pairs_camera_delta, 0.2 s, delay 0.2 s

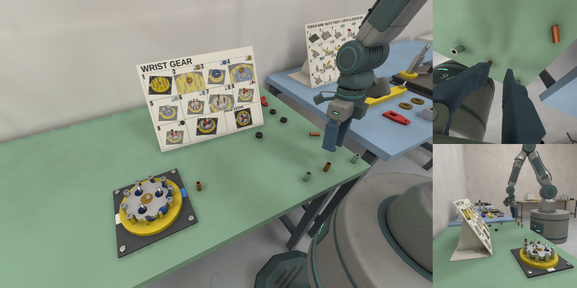R 366 -5 591, 12 81 58, 79 -44 44, 30. Camera 499, -4 -72 -69

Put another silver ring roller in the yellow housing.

position x=+87 y=+14 z=+1 rotation rx=-0.6 ry=+11.7 rz=+9.3
